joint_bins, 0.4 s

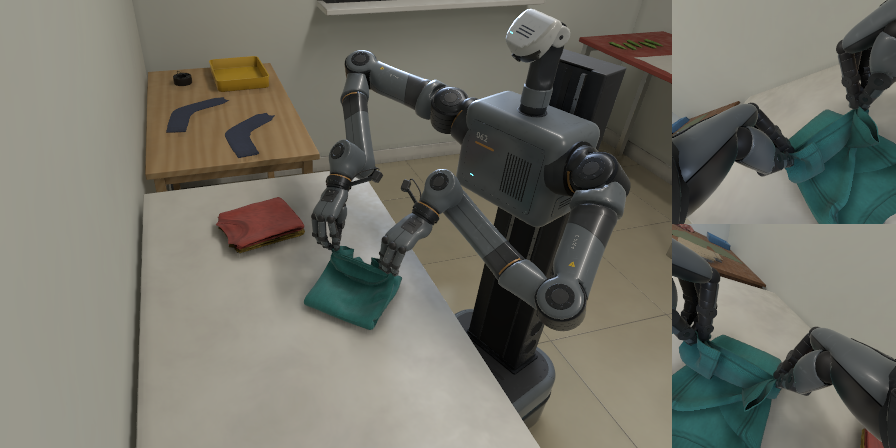R joints 67 94 -88 136 35 -26 75, 519 -148 889, 10 26 -96, 91 36 20, 0, tips 15 41 124, 24 49 124, 6 51 125, -13 48 121. L joints 48 33 -69 131 6 -109 101, 466 -17 889, 24 -10 -97, -95 -25 -21, 0, tips 16 -37 124, 24 -50 125, 6 -50 125, -13 -48 121. Torso joints 555. Base. Camera 1124 664 1671, -49 -65 -58, -81 59 2

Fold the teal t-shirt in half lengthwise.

84 136 141 129 56 144 171 0 128 128 128 128 128 128 128 128 128 128 128 128 124 122 102 125 103 126 142 1 128 128 128 128 128 128 128 128 128 128 128 128 128 128 128 128
